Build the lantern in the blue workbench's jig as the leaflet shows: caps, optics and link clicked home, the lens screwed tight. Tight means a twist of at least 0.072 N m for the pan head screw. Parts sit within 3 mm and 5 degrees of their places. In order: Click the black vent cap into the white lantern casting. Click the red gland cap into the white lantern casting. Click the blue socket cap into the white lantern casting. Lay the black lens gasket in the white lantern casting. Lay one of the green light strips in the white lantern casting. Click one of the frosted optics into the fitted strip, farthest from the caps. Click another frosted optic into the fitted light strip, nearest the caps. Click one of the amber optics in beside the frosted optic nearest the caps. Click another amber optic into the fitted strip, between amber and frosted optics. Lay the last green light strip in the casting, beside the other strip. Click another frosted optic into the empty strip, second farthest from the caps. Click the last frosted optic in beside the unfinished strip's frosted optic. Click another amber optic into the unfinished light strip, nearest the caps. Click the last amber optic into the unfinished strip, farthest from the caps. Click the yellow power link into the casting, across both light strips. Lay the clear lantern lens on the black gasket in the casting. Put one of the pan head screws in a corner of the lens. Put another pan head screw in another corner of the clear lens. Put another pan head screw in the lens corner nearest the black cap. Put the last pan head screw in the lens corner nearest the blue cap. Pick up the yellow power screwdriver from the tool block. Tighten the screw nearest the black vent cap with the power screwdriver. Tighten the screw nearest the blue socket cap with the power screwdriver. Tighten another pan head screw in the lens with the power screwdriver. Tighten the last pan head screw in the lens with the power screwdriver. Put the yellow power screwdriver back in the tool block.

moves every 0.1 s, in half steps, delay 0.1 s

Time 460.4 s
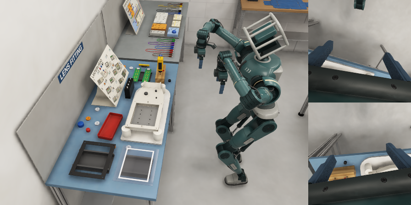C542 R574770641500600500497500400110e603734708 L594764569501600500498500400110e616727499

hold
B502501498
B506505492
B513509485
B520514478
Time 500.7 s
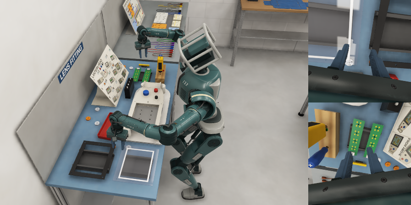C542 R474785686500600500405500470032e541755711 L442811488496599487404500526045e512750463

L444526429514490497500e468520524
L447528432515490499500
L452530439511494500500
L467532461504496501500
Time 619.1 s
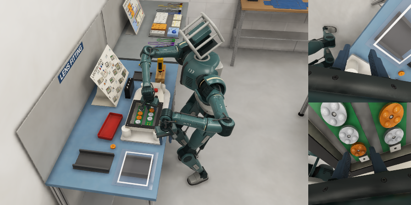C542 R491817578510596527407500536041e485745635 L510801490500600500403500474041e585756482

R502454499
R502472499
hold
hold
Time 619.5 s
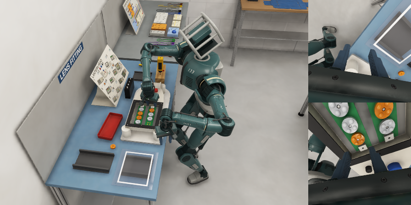C542 R491809578511596527407500536041e486740637 L510800490500600500403500474041e585756482

hold
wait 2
B500504497
B501509491
R499500498 B501515484
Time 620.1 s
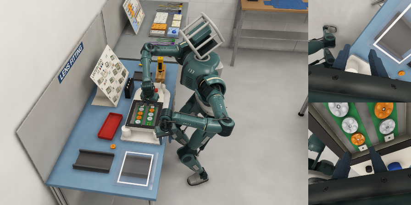C542 R491809578511596527407500537041e486740636 L510800490500600500403500475041e585756481

B501521478
B501526473
B502530469
B502532466
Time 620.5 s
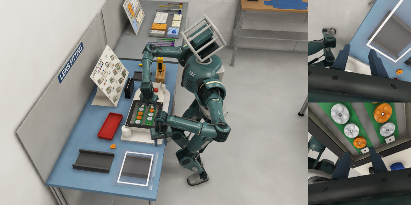C542 R491809575513596527410500543041e489740634 L503800486500600500402500482041e578756473

B502533465
B502534464
B502532466
B502530467
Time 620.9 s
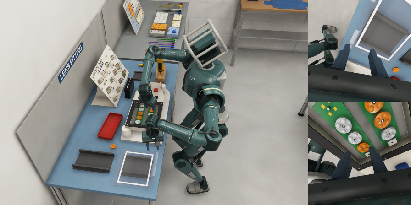C542 R489809570516596525415500553041e494740629 L491800480500600500400500493041e565756459

B502527471
B501523476
B501517482
B501512487
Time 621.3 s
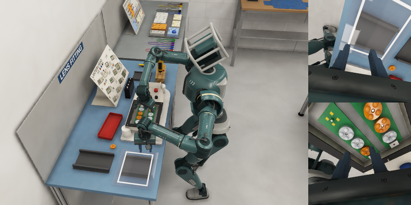C542 R487809566518596524420500560041e498740625 L482801476500600500400500501041e553756449

hold
hold
hold
hold
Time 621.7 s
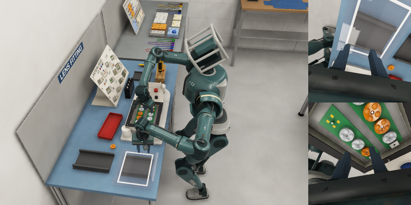C542 R487809566518596523421500561041e498740623 L480800476500600500400500503041e550756447

hold
hold
hold
R500484500 L500484500
R500470506 L495474504500500500504
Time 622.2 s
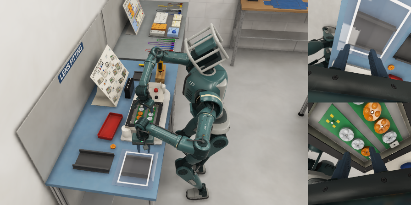C542 R487809566518596523421500561041e498740623 L480800476500600500400500503041e550756447

R499466539498496501500 L468486524500502500500
R498470575496492501500 L440510545500504500500
R496476599495488504500 L423528558500504500500
R497480603495484504500 L421538559500506500500
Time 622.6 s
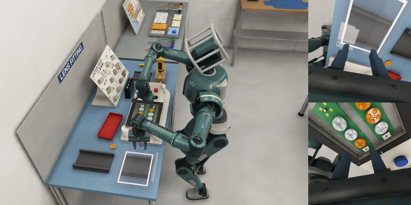C542 R487802574517596523419500559041e499735633 L473798481500600500400500504045e542753449

R498480605495484504500 L421542559500506500500e419484547
R498482605493484505500 L421544559500506500500
R499486607492482503500 L421546559501506502500
R499486607494482502500e547500604 L423548556499506503500
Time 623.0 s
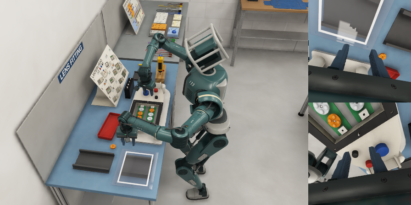C542 R486798598510598519413500548041e504732658 L456807494501600500400501509045e524749460

R498484605494484502500e553504598 L423550556499506503500
R498484605494484502500e558512596 L424552555501506502500
R498486605494482502500e563520590 L427552552501504502500
R498488605494482502500e567524584 L434552547501504502500
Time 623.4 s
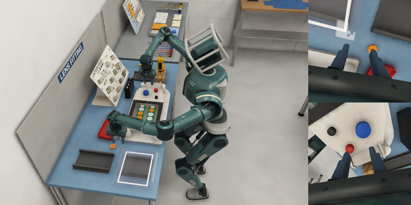C542 R486795621506599514407500536041e515734681 L439819507501600500401500513045e507753475

R498486605492484503500e573528578 L456550531
R498486605492484503500 L480544514
R501486606494482502500 L492526503
R500486604494482500500
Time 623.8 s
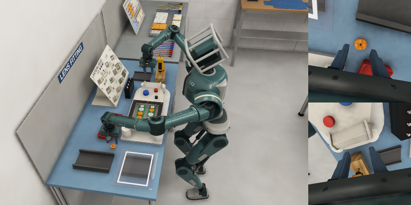C542 R485792645502600509403500523041e532740699 L430830515500600501401500515045e499760487

R500488604494484500500
R500488604494484500500
R498488601494484500500
R498490594496486499500e542518517
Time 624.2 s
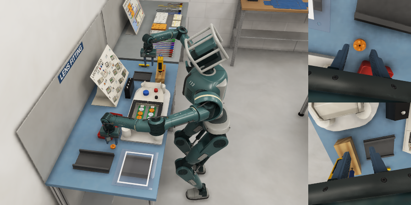C542 R485789668501600503401500510041e546749708 L430830515500600501401500515045e499761487

R500492575498490501500e529512511
R500492553e519504506
R500496528e510502503
hold
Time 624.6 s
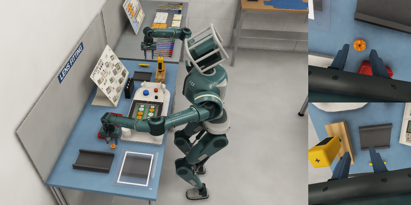C542 R485787685500600500400500503041e553752711 L430830515500600501401500515045e499760487

R500502500
hold
hold
hold
L501516502
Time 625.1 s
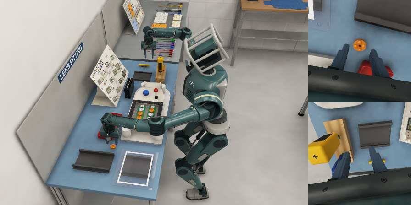C542 R485787686500600500400500503041e554752711 L430830515500600501401500515045e499760487

L499530504497500499500
L499536503
L498534501
L500532500
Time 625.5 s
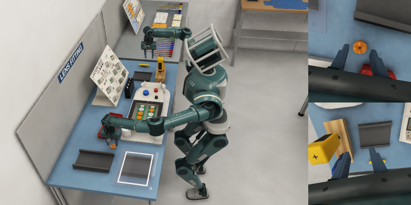C542 R485787686500600500400500503041e554752711 L430836515500600500401500515045e498763489

L500526500
L500516500
hold
hold
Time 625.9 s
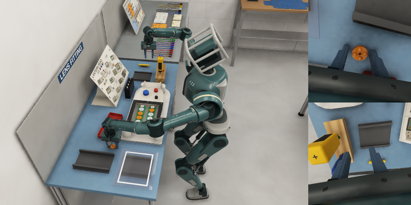C542 R485787686500600500400500503041e553752711 L430841515500600500401500515045e498766489

L500498500500500500460
L500500500500500500460
L500500500500500500460
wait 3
L500500500500500500462
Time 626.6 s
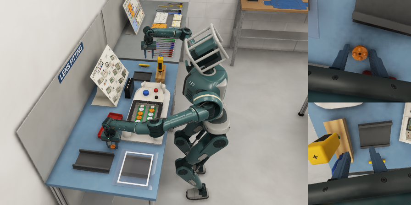C542 R485787686500600500400500503041e553752711 L430841515500600500401500515038e498766489

hold
hold
hold
L500474500e502480495
L501444502e502464495
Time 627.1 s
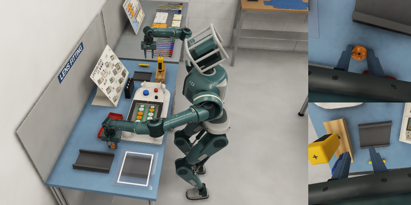C542 R485787686500600500400500503041e553752711 L430841515500600500401500515033e498766489

L506422504e507456489
L516414509502498499500
L540422522502490499500
L567440537499482498500
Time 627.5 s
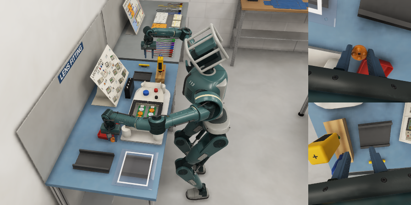C542 R485787686500600500400500503041e553752711 L432823517500600500401500513033e500757486

L581452547499478498500
L584464548499478498500e526466471
L586470549499478498500e524464478
L589474552501476497500
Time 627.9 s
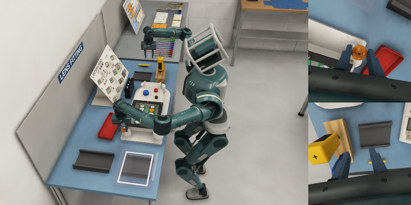C542 R485787686500600500400500503041e553752711 L449813527500600499400499497033e506749478

L589480552501476497500
L589486552499478498500
L589492552499478498500
L589502552499476498500e502480506
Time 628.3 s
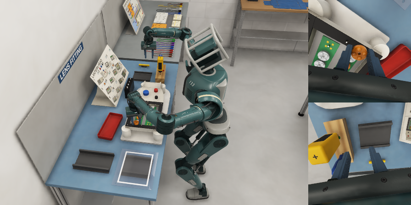C542 R485787686500600500400500503041e553752711 L469809538500600499402500480033e510744475

L581520547502478499500
L566538540502482499500
L539546524501490497500
L514542510
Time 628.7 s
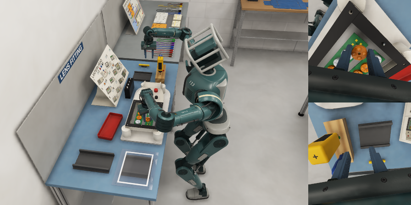C542 R485787686500600500400500503041e553752711 L485814548500600500406500465033e509742477

L503526501
L500508500
hold
hold
hold
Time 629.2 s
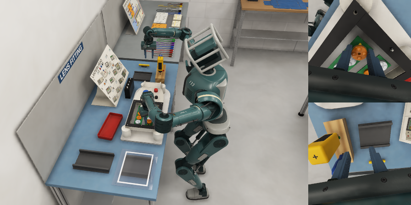C542 R485787686500600500400500503041e553752711 L486819548501600500406501465033e507745478

L499502498
L499506496500498500500
L499506496
hold
L500504500
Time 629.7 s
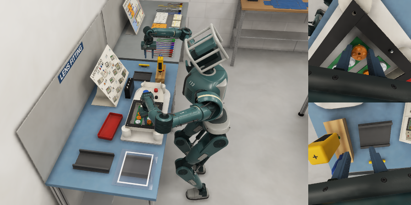C542 R485787686500600500400500503041e553752711 L486820548501600500407501464033e507745477

L500508500
L500512500
L500514500
L500516500
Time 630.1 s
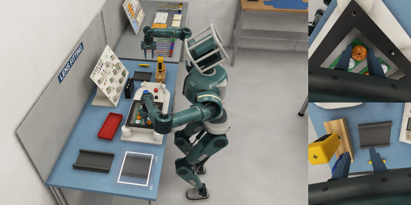C542 R485787686500600500400500503041e553752711 L486822548501600500407501464033e507746478

L498514501
L498514501
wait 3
L498508501
L500502500
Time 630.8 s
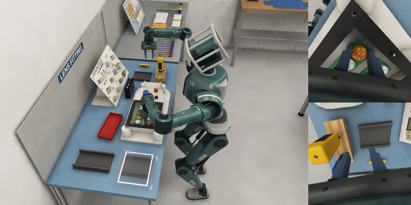C542 R486787686500600500400500503041e554752711 L486822548500600500407500464033e507747478

L500500500500500500500
L498498501
hold
hold
hold
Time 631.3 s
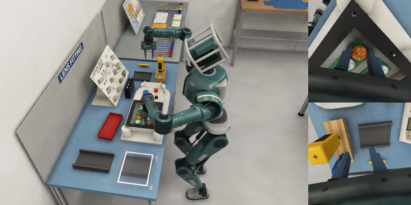C542 R485787686500600500400500503041e553752711 L486822548500600500407500464033e507747478

hold
L500502500500500500514
L500502500500500500508
hold
R500500500
hold
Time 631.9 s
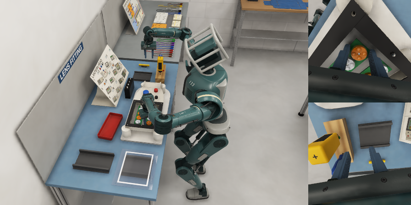C542 R485787686500600500400500503041e553752711 L486823548500600500407500464041e507747478

hold
R500484500 L500484500e503484503
R498470505500500500540 L499466496
R490468531500502500540 L499450479500504500500
R481476560500504500540 L498442458500508500500
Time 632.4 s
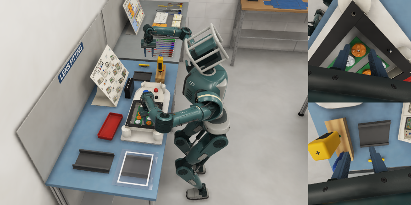C542 R485783688500600500400500503047e553751710 L486817547500600500406500465041e508744477

R478508578500504500540 L496448436500512500500
R476540585500504500540 L494458419500516500500
R476560585500506500537 L493470411500516500500
R475568584502506499500 L490478410500514500500e562510448
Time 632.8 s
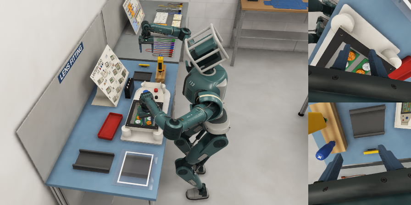C542 R480786705500600499400500507083e552752710 L484807531500600500403500475041e518743466

R478574578502504499500 L490482408498514501500
R479578576503504501500 L492484407498516501500
R479584571501506502500 L491488405500516500500
R481586564501506502500 L489490406500514500500
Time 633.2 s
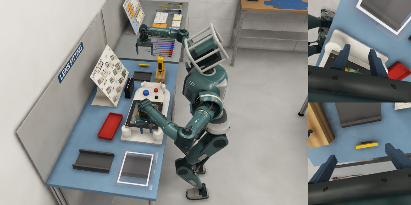C542 R475803722500600499401501511106e549755710 L482803510500600500401500486041e532747455

R484590555503506501500e471512491 L491492405498514501500
R488590543 L491494405498516501500
R492572524 L491496412500516500500
R495554510500502500500 L491498418500512500500
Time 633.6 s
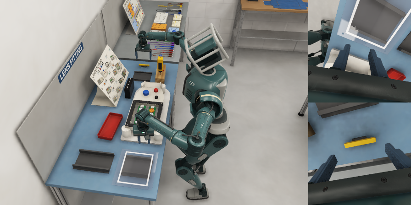C542 R471822733500600500401500514106e542758708 L480801489500600501400500497041e543753449

R499528503 L494498436498508501500
R500510500 L497498456
L498498477
hold
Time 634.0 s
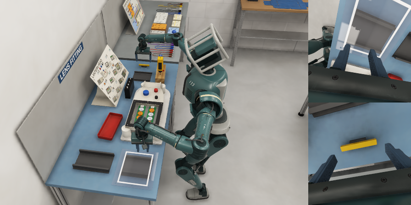C542 R471827734500600500401500515106e540760707 L479800477500600500400500503041e548756447

hold
hold
hold
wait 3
R499514496
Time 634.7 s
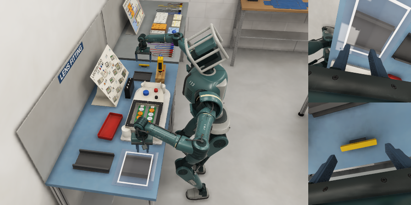C542 R471827734500600500401500515106e540760707 L479800476500600500400500502041e549756447

R497528492
R498534494
R499532498
R500530500
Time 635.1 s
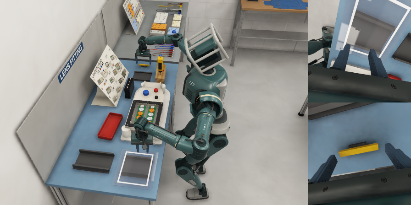C542 R471833733500600500401500515106e540762707 L479800476500600500400500502041e549756447

R500526500
R503516501
hold
R500500500
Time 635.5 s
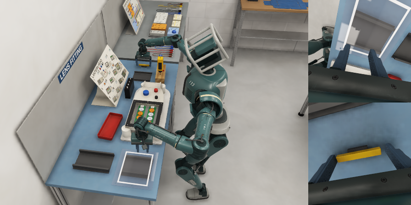C542 R471838733500600500401500515106e539764707 L479800476500600500400500502041e548756447

R500498500501502502460
R500500500500502500460
R500500500500500500460
R497500499500498500460
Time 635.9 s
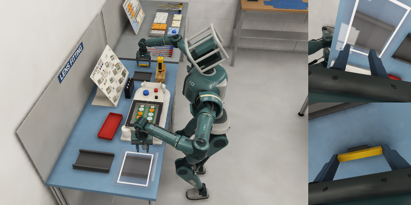C542 R471837733500600500401500516092e539764707 L479800476500600500400500502041e548756447

R500500500500500500490
R500500500500500500490
R501500502500500500490
hold
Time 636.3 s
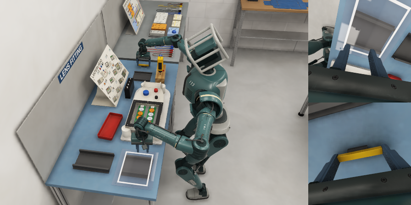C542 R471837733500600500401500515091e539764707 L479800476500600500400500502041e548756447

hold
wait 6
R500484500
R501466497
R501442485
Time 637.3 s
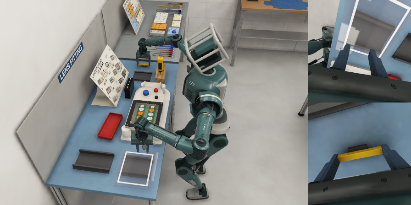C542 R471835733500600500401500515091e539763707 L479800476500600500400500502041e549756447

R503426467
R505424445
R505432426
R504442413e521482505
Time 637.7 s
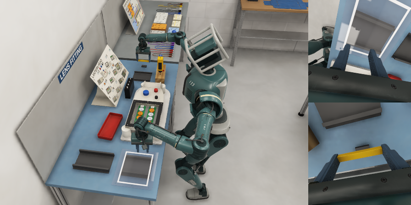C542 R472820723500600500401500515091e545759709 L479800476500600500400500502041e548756447

R507452408e516480503
R507460404
R509464401
R508470399
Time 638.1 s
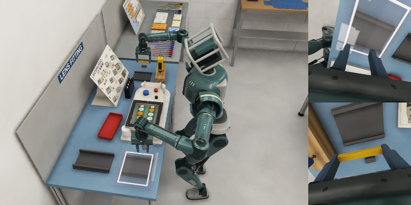C542 R473809703500600501401500515091e548755710 L479800476500600500400500502041e548756447

R505474398
R507476395
R507478397
R509480397498500501500e471478485
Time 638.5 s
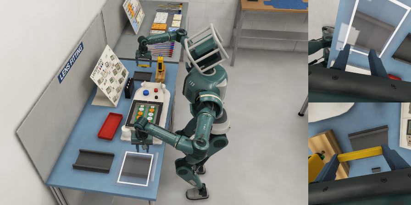C542 R475803680500600501401500515091e545753709 L479800476500600500400500502041e548756447

R508484395e465474481
R507486395e459474476
R507488395e453474470
R507490397e452476467
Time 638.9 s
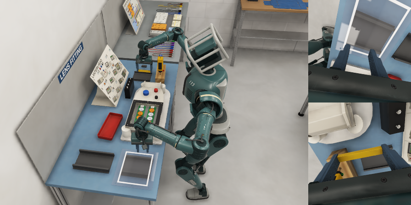C542 R477800657500600501401500515091e538748704 L479800476500600500400500502041e548756447

R508492395e450474461
R508496395
R508498395
R508500395
